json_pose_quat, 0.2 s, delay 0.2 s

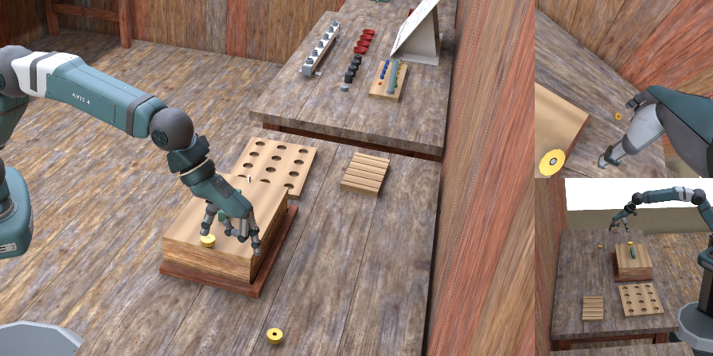R 501 -479 160, 0 0 -100, 66 -75 0, 68, tips 15 -9 124, 15 104 124, 6 43 75. Base. Camera 197 -1298 858, 35 77 -54, 92 -38 6
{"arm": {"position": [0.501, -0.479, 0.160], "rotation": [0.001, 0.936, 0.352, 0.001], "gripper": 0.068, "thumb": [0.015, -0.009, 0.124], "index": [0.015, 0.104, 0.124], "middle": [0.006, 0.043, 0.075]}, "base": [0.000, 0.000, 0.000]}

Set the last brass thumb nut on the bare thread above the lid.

{"arm": {"position": [0.525, -0.542, 0.157], "rotation": [0.000, 0.942, 0.336, 0.000], "gripper": 0.037, "thumb": [0.016, 0.012, 0.125], "index": [0.015, 0.083, 0.125], "middle": [0.006, 0.044, 0.075]}}
